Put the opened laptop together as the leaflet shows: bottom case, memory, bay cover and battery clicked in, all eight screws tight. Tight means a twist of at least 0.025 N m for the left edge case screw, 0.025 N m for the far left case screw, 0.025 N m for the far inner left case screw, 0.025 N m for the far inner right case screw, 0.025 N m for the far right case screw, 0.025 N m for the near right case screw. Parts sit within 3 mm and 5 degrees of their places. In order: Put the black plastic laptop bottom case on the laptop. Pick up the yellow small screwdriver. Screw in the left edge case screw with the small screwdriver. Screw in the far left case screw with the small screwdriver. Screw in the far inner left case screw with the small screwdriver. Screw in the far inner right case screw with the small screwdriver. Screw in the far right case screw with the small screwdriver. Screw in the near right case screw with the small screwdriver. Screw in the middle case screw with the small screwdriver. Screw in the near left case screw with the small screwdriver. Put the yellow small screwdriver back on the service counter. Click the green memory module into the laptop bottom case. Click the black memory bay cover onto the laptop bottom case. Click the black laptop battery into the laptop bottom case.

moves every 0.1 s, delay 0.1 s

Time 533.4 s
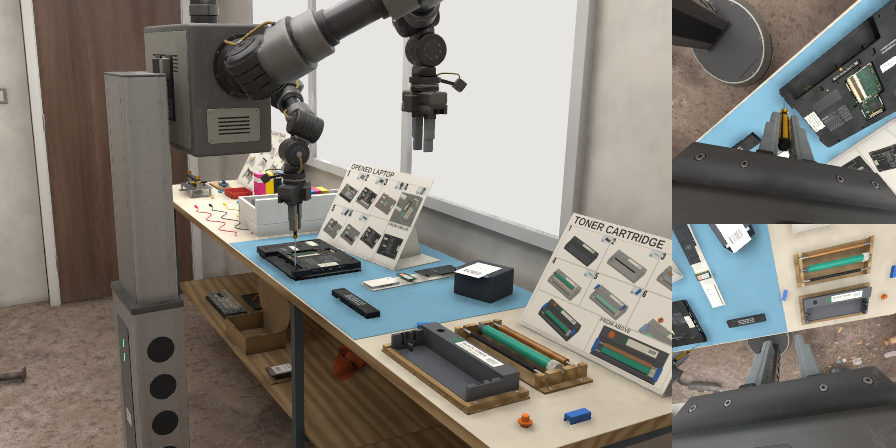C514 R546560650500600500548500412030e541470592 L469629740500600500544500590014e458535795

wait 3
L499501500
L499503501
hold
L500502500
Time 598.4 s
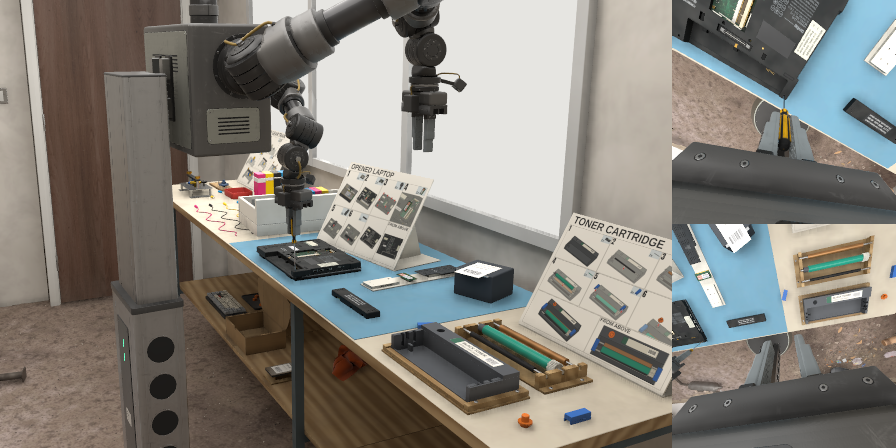C514 R546560650500600500548500412030e541470592 L468632740500600501562501421014e459536794

L499502502499561500500
L500502501500563501500
L499503502500563500500
L500502502500562500500e502494500
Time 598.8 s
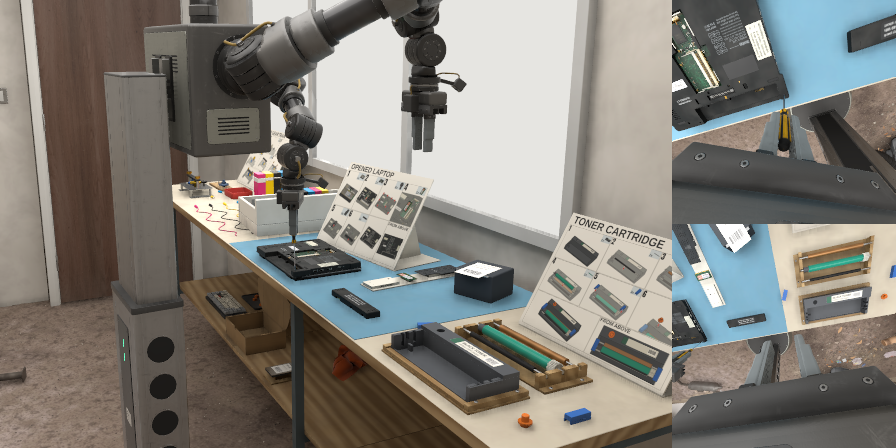C514 R546560650500600500548500412030e541470592 L468632741500600500481500402014e460533794

L500502502500562500500
L501502502500562501500
L501502502500563500500
L501502501500563500500e504495497
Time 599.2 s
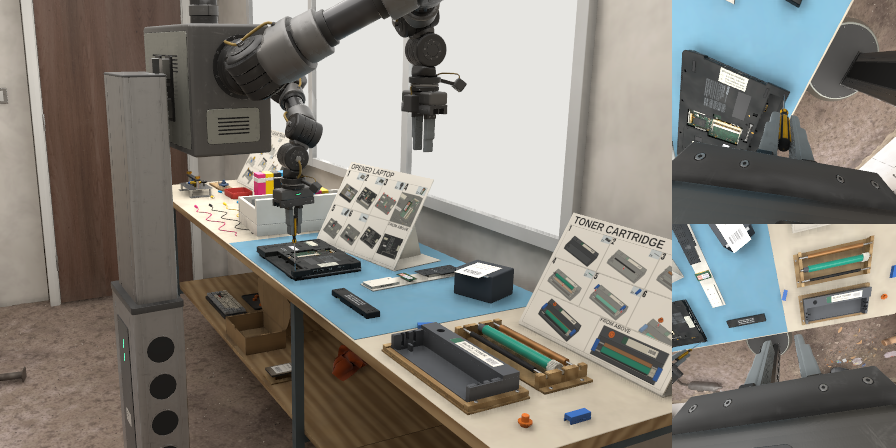C514 R546560650500600500548500412030e541470592 L468632742500600500414500449014e460531794

L501502500501563500500
L501502500501562500500
L501502501500549500500
L500502500500527500500e498503502
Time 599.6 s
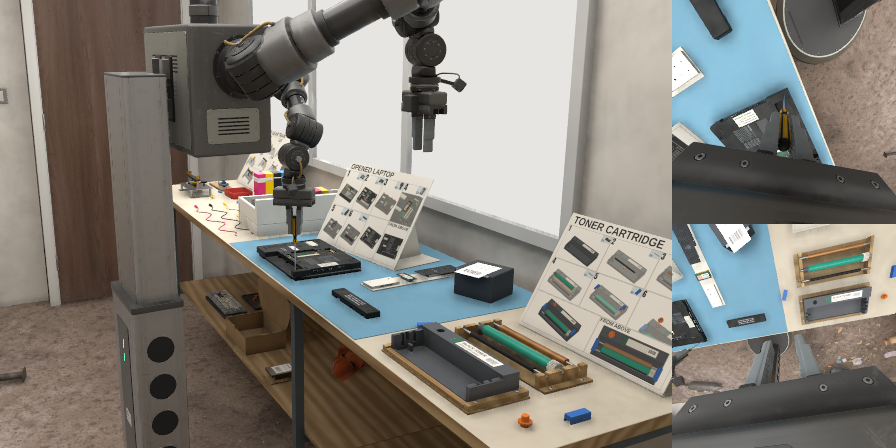C514 R546560650500600500548500412030e541470592 L468632742500600500405500531014e462529792

hold
hold
hold
L500500500
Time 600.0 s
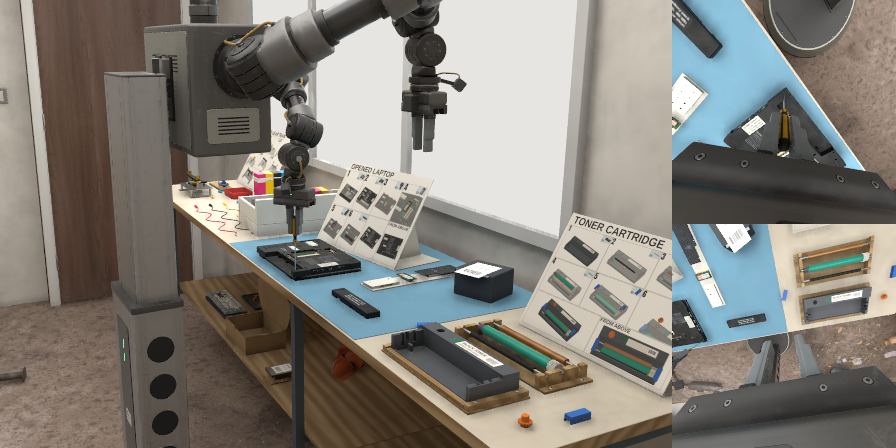C514 R546560650500600500548500412030e541470592 L468632742501600500410501543014e462529793

L501498500500497501500
L500497501500477501500
L498498501500454500500
L496500500500441499500
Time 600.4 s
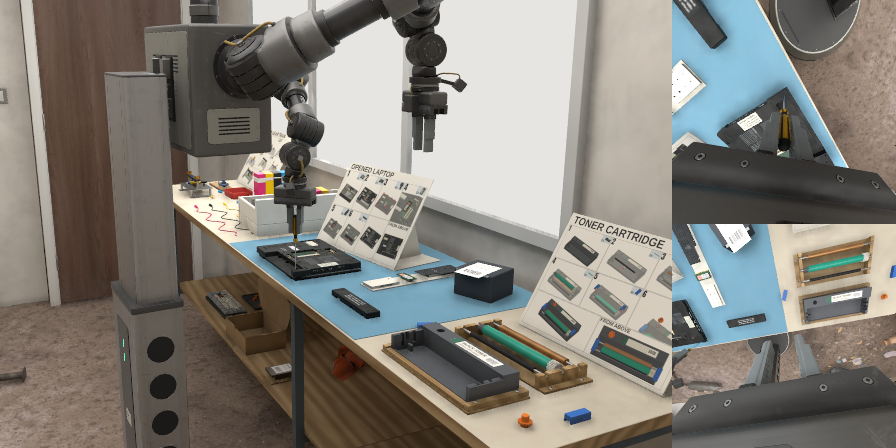C514 R546560650500600500548500412030e541470592 L469632742500600500403500524014e462529793

L498500500500439500500e496505502
L499500499500439500500
L499500499500438500500
L499500498500438500500e498505501
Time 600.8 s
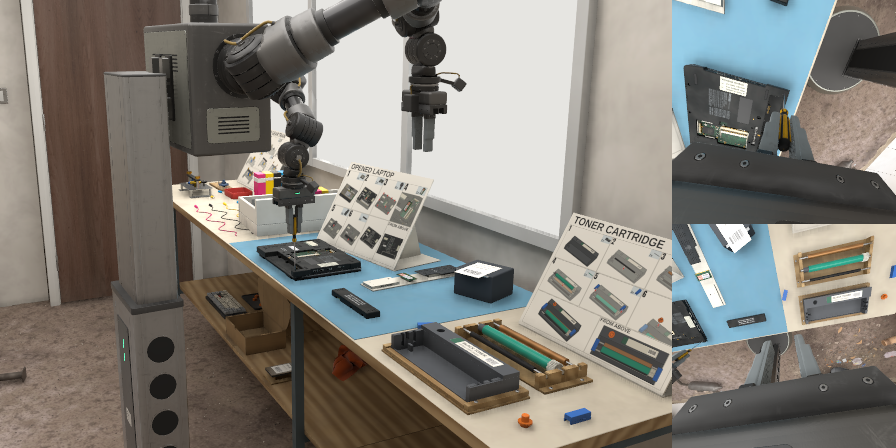C514 R546560650500600500548500412030e541469592 L468632742500600500418500443014e460531794

L500499498500437500500
L499500499500438500500
L499500499500438500500e498505500
L500500499500439500500
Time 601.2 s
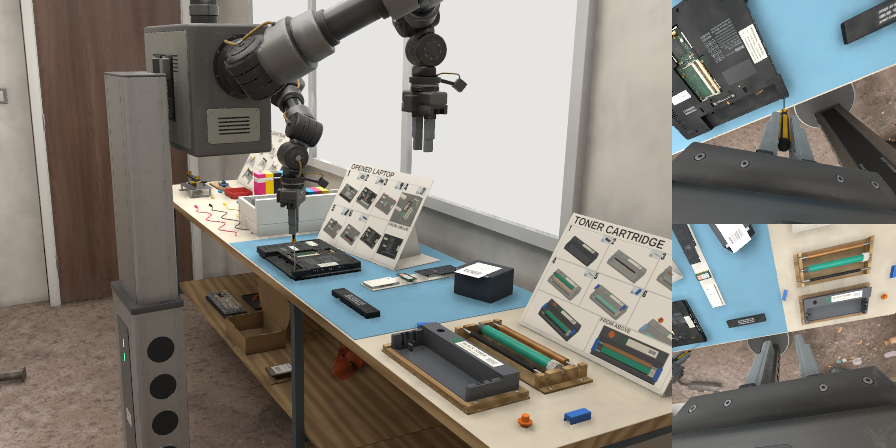C514 R546560650500600500548500412030e541470592 L467632741500600500492500400014e459534794

L501500498500439500500
L500500498500439500500e500504498
L501500498500438500500
L501500499500438500500
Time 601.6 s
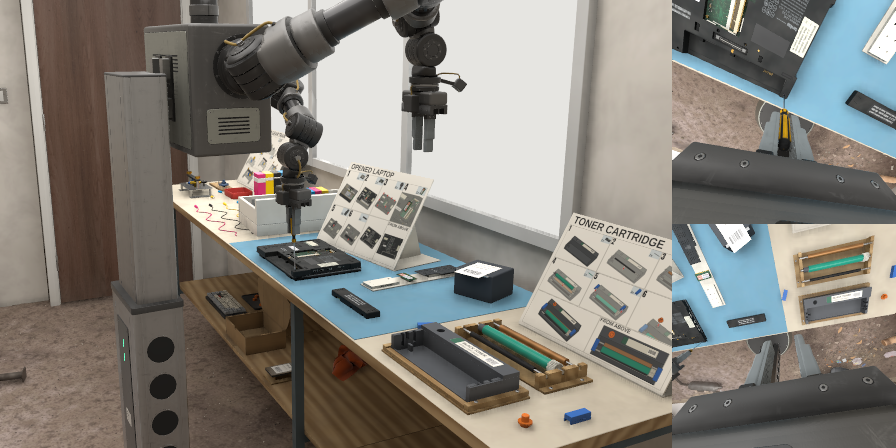C514 R546560650500600500548500412030e541470592 L468632740500600500570500429014e458536794

L501500500500439500500
L501500500500439500500e499503500
L502500500500439500500
L502500500500438500500
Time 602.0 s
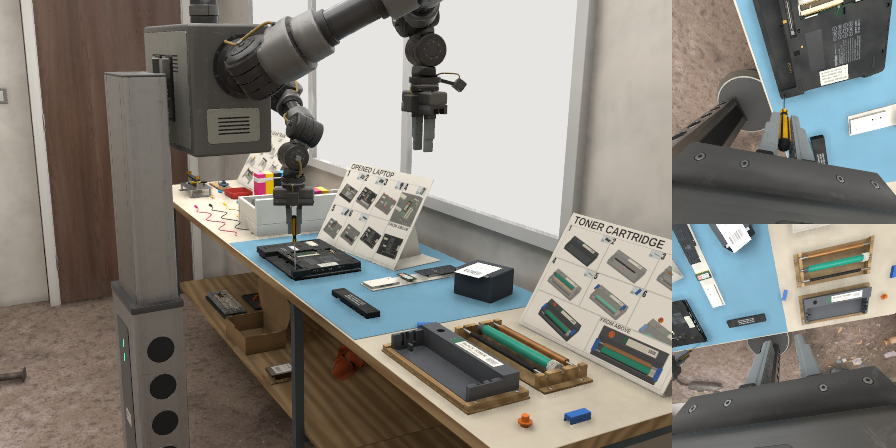C514 R546560650500600500548500412030e541470592 L468632740500600500600500507014e457538795

L501501500500438500500
L500501502499438500500e497502500
L500501502499443500500e503492499
L501501501500462500500
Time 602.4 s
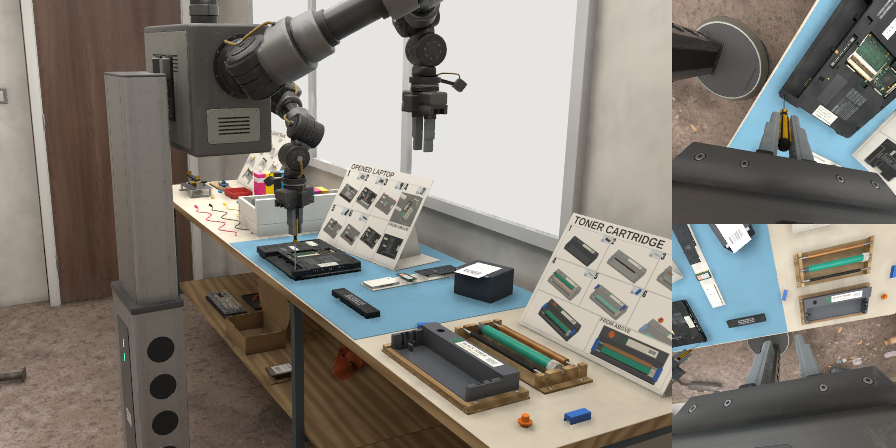C514 R546560650500600500548500412030e541470592 L469632741500600500559500580014e456539795

L500502499500484500500
hold
hold
hold
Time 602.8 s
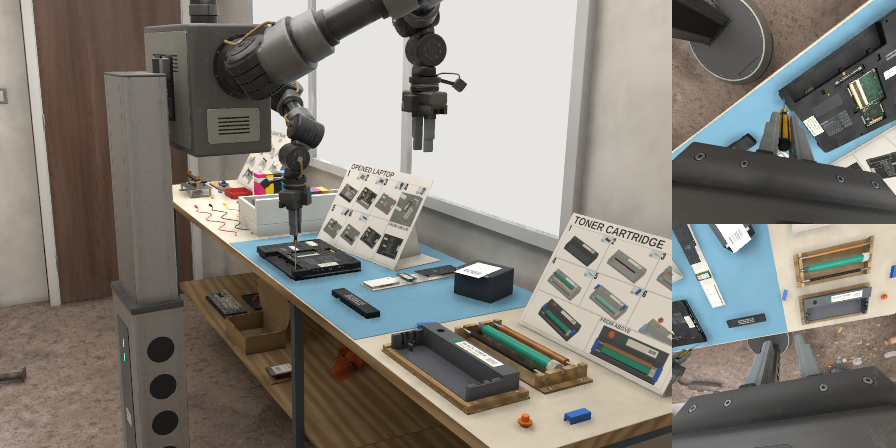C514 R546560650500600500548500412030e541470592 L469632741500600501538499592014e457538794

hold
L500502500
L500502501499502500500
L500502499500508500500
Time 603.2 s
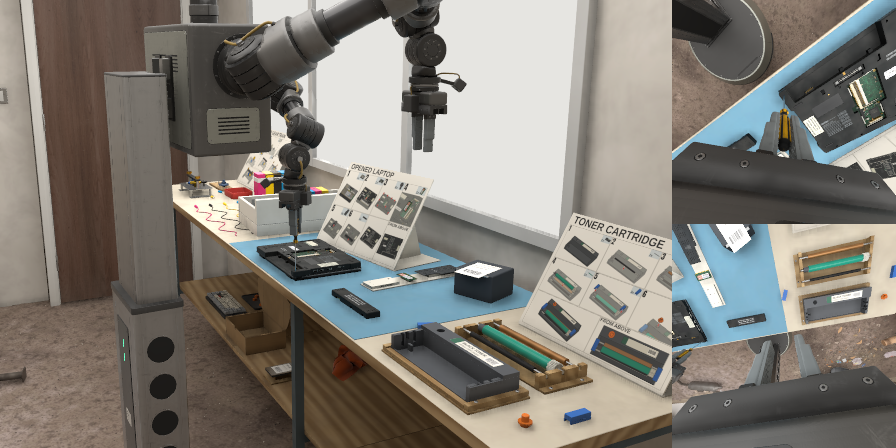C514 R546560650500600500548500412030e541470592 L469632741500600500538500592014e457538794

L500502499500515500500
L500502499500525500500
L499503500499534500500
L499502499500544500500
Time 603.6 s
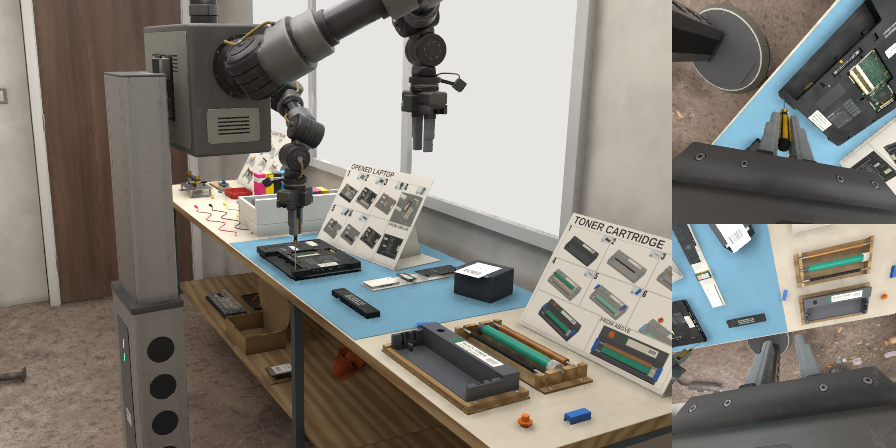C514 R546560650500600500548500412030e541470592 L469632740500600500560500580014e458537794

L499502499500549500500
L499502499500541500500
L499502499500528500500
L499503499500521500500
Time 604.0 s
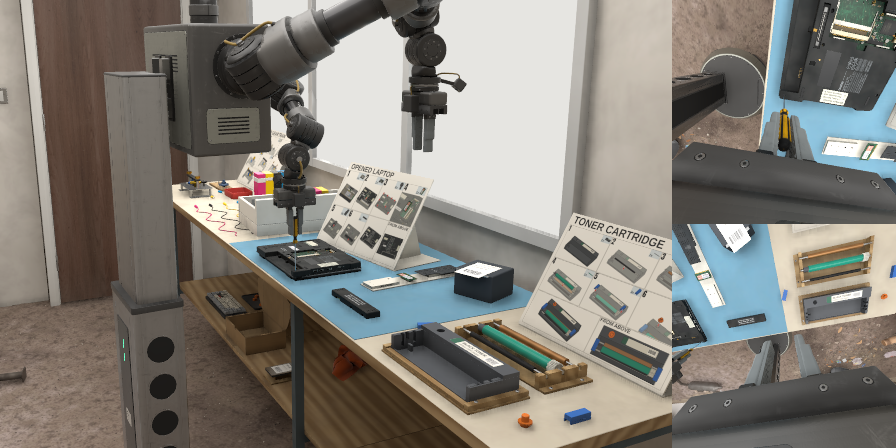C514 R546560650500600500548500412030e541470592 L469632740500600500594499535014e458537794

L499503500499519500500
L499502500499519500500
L499502500499519500500
L499502499500527500500
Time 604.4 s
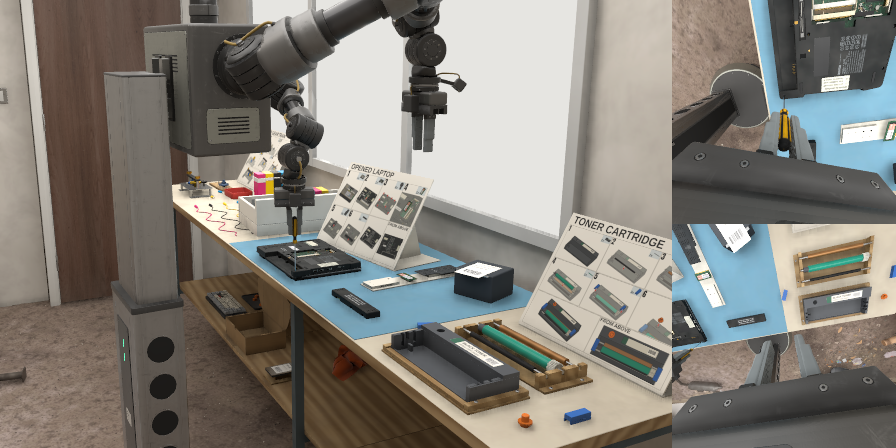C514 R546560650500600500548500412030e541470592 L468632740501600500600499509014e458537794

L499503499500540501500
L499503500500543501500
L498502501499534500500
L499502501499524500500
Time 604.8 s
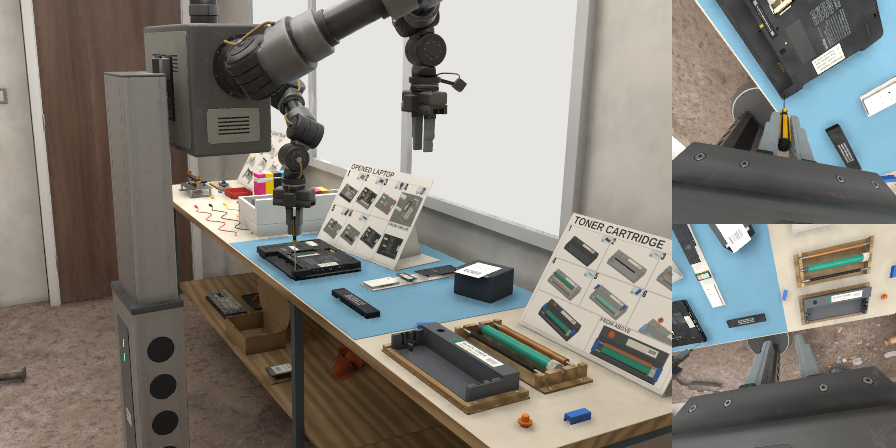C514 R546560650500600500548500412030e541470592 L468632740500600501592500461014e459536793

L499502501499519500500
L499503500500518500500
L499503500500518500500
L499502500500519500500
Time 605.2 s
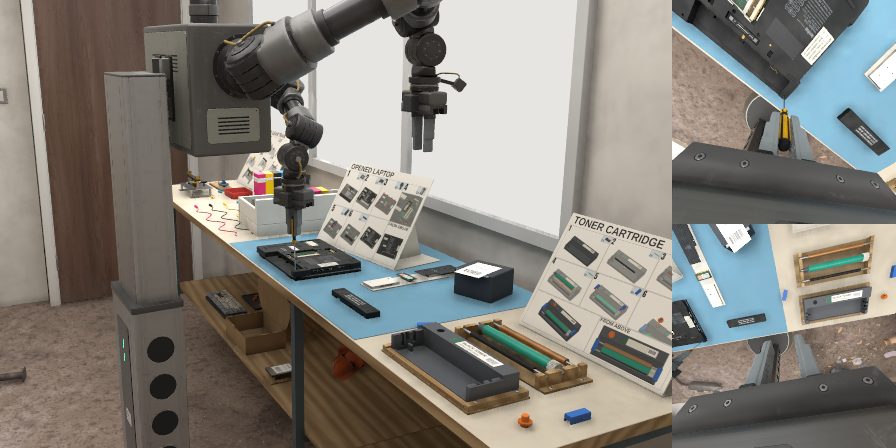C514 R546560650500600500548500412030e541470592 L468632740500600500578500438014e458536794

L499502500500519500500
L499503500500519500500
L498503500500518500500
L499503501499518500500
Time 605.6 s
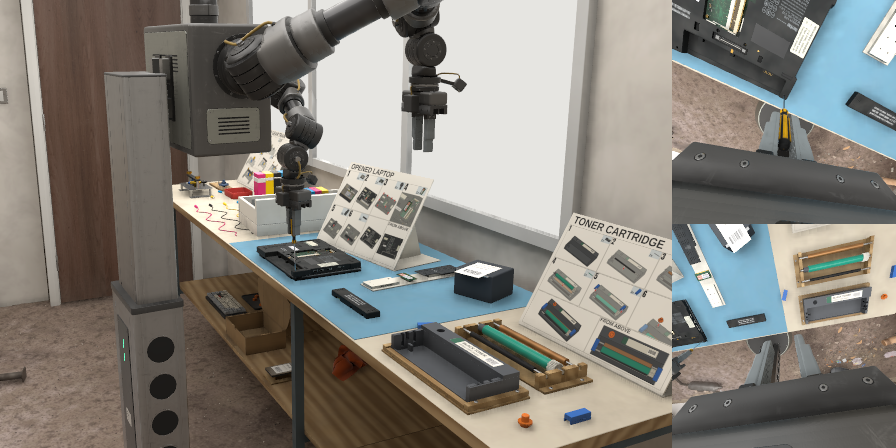C514 R546560650500600500548500412030e541470592 L468632740501600501560500420014e459535794

L500502501499519501500
L500502500500519501500
L499503500500518500500
L499503500500518500500
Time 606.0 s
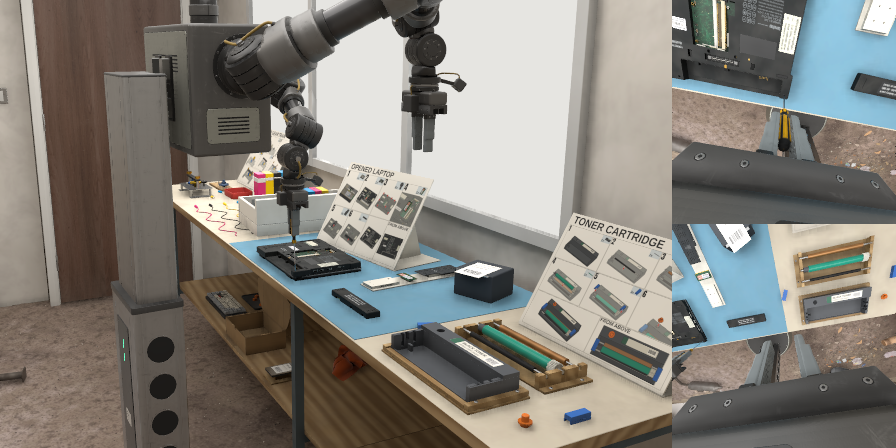C514 R546560650500600500548500412030e541470592 L468632740500600501539500408014e459535794

L499502502499518500500
L500502502499519501500
L500502500500519501500
L499503501500519500500
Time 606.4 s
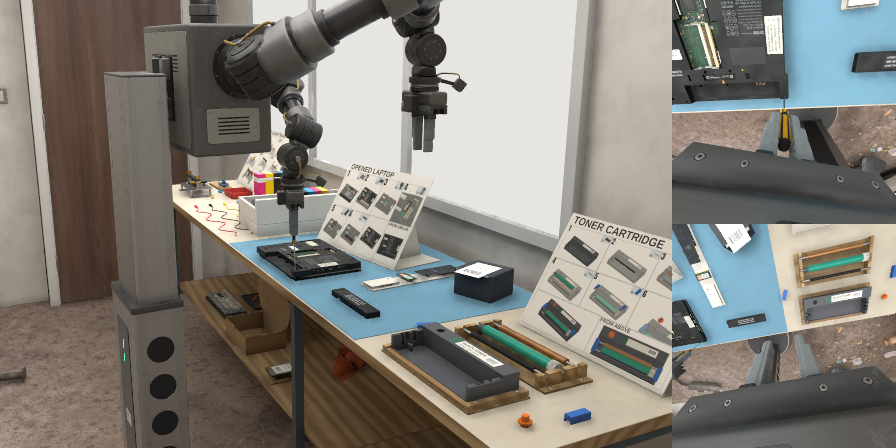C514 R546560650500600500548500412030e541470592 L468632741500600500515500401014e458535795

L499503501500527500500
L499502501500540500500
L499502502500550500500
L499503502500554500500
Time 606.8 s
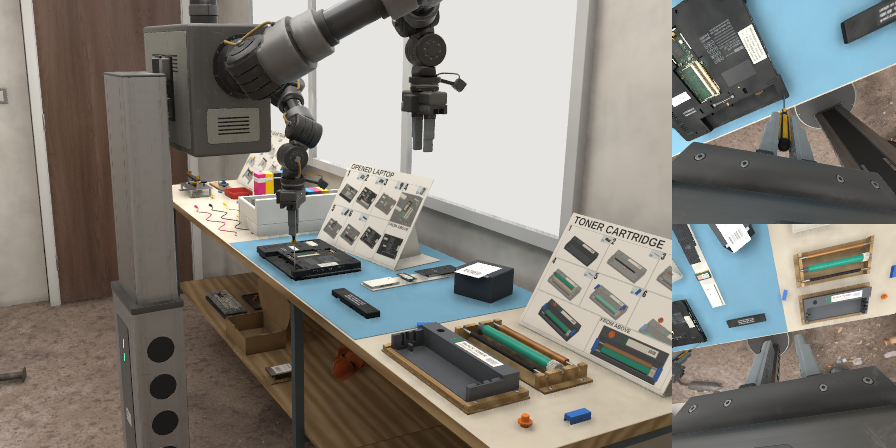C514 R546560650500600500548500412030e541470592 L468632741501600500472500404014e459534794

L501503502500549501500
L501503500501535501500
L500503501500524500500
L500502501500520500500
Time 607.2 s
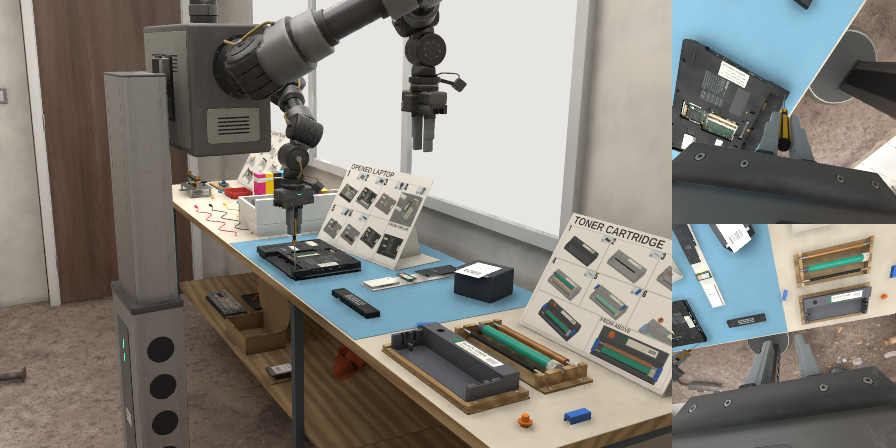C514 R546560650500600500548500412030e541470592 L468632741500600500424500435014e459533794

L500503501500519500500
L500503501500518500500
L500502501500521500500
L500502501500534500500
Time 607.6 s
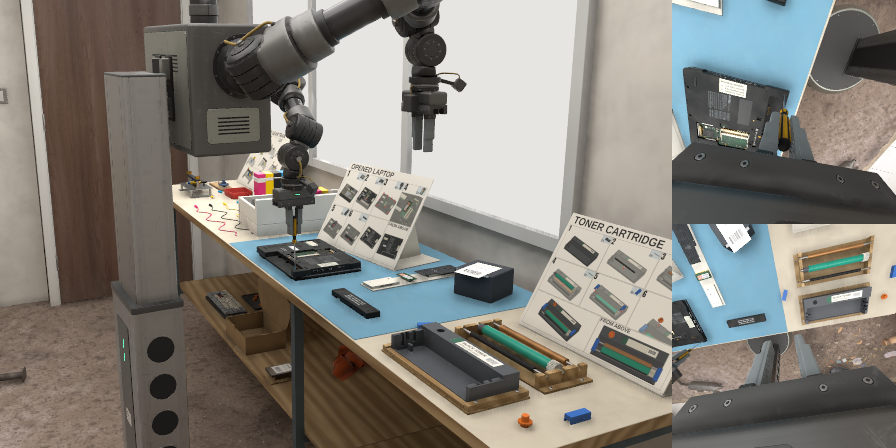C514 R546560650500600500548500412030e541470592 L468632742500600500410500456014e459533794

L501503501500547500500
L501503501500553500500
L501502501500552500500
L501502501500535500500
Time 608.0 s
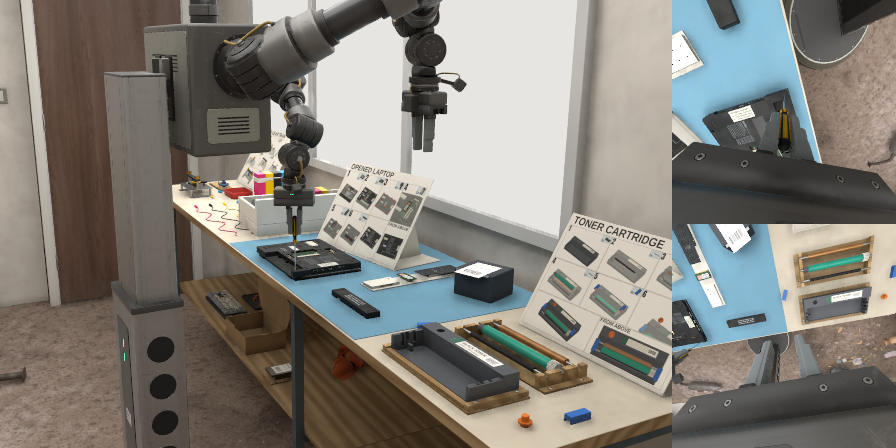C514 R546560650500600500548500412030e541470592 L468632742500600500401500517014e460532794

L500502499501517500500
hold
hold
hold
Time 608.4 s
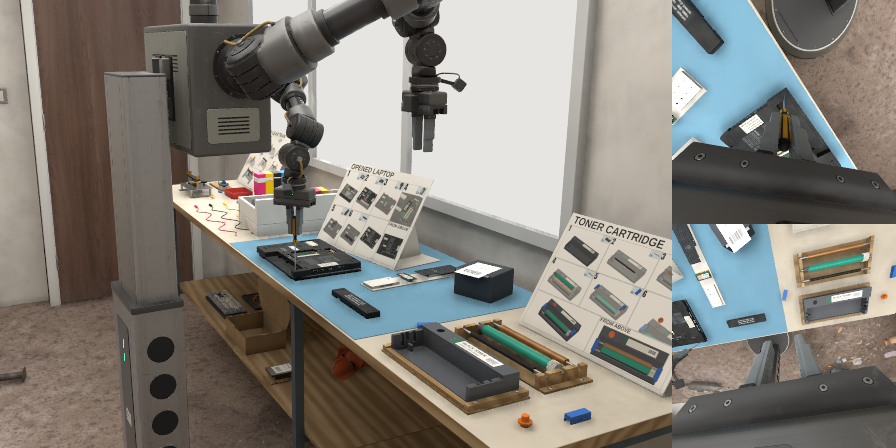C514 R546560650500600500548500412030e541470592 L469632741500600500408500539014e461531793

L500500501
L500498502499497500500
L499498500500477500500
L498499500500454500500e499501501
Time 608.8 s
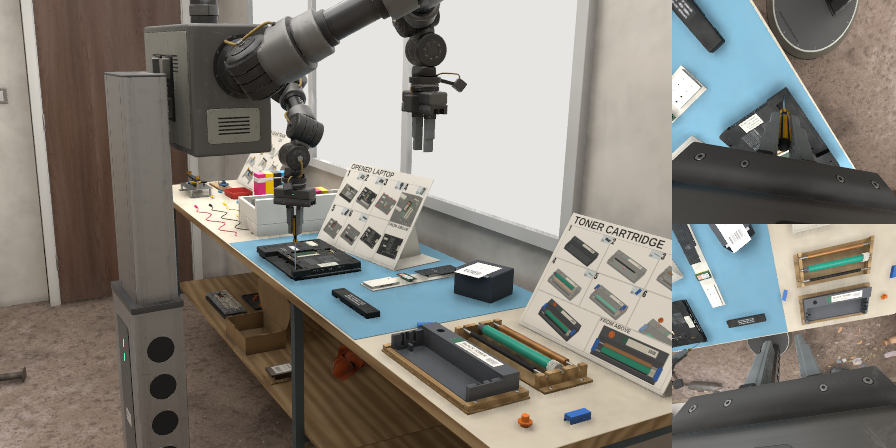C514 R546560650500600500548500412030e541470592 L469632742500600500406500534014e460531794

L498499499500442500500
L498499500500439500500
L498500499500440500500
L499501499500439500500
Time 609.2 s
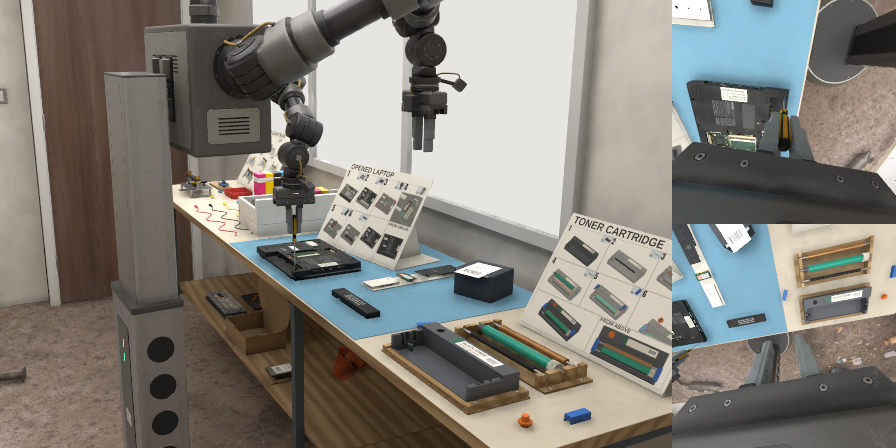C514 R546560650500600500548500412030e541470592 L468632742500600500410500457014e459532794

L499500499500438500500e498504501
L499500499500438500500
L500500498500439500500
L500500498500439500500
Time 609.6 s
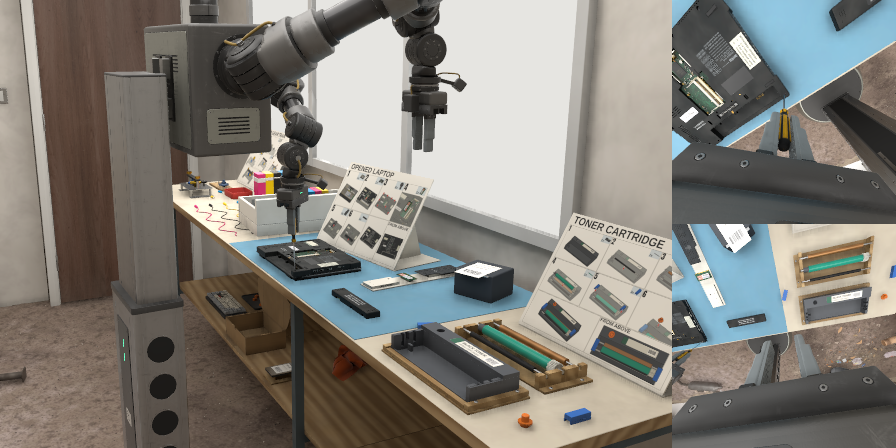C514 R546560650500600500548500412030e541470592 L467632741500600500473500404014e458534795

L500500499500439500500e500502499
L500500499500439500500
L501500498500439500500
L501500498500438500500
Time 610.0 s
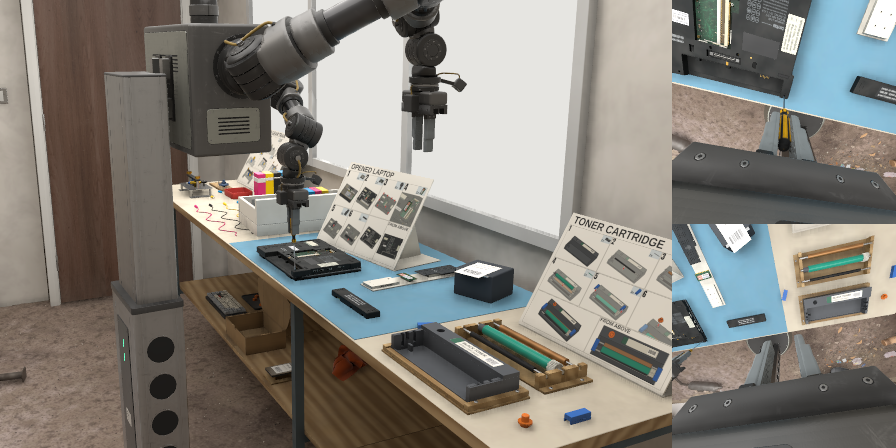C514 R546560650500600500548500412030e541470592 L468632741500600500555500417014e458536795

L501500499500439500500
L501500499500439500500
L502500500500438501500e499503500
L501500500500439500500
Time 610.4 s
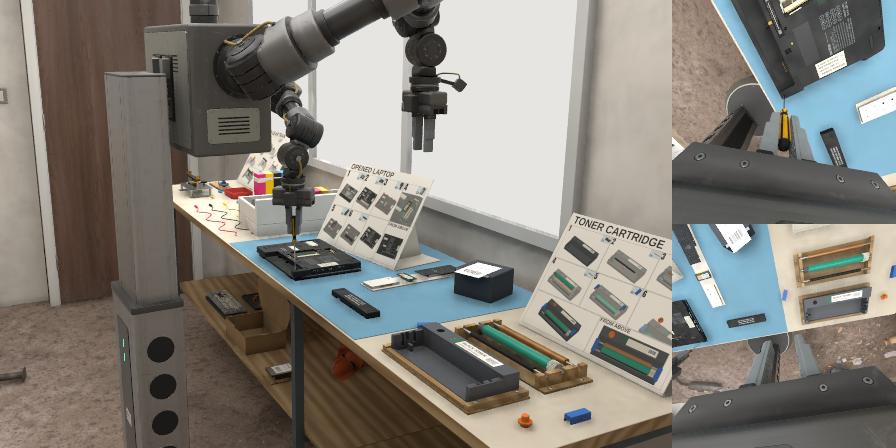C514 R546560650500600500548500412030e541470592 L468632740500600500599500487014e456539795

L502500501500438500500e502497499
L501501500500439500500e505492500
L501500501500439500500
L500500501499443500500
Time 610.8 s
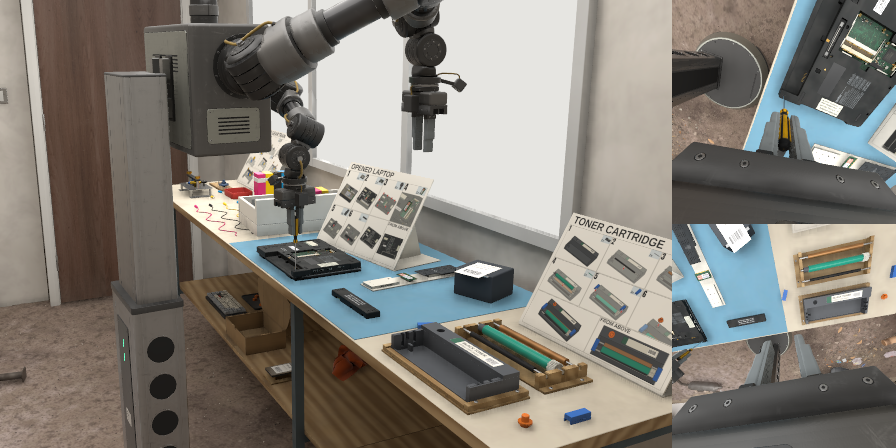C514 R546560650500600500548500412030e541470592 L469632740500600500574500567014e457538794

L500501501500462500500
L500503500
L500502500500497500500
hold
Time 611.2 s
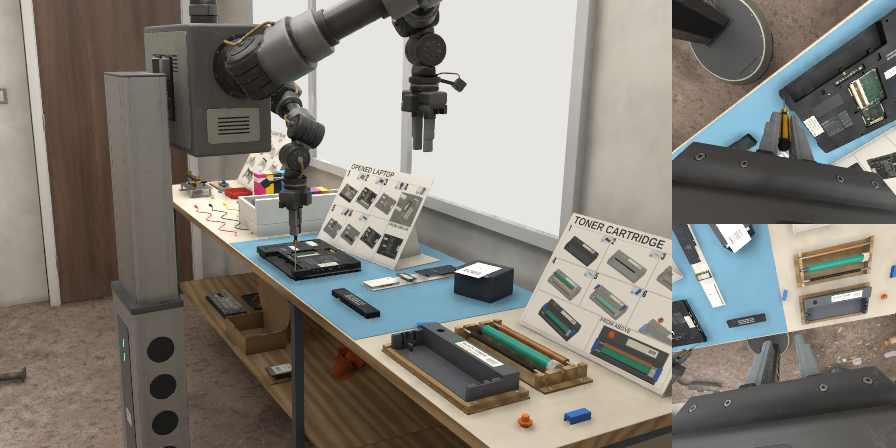C514 R546560650500600500548500412030e541470592 L469632741500600500538500592014e456539795

hold
hold
hold
hold
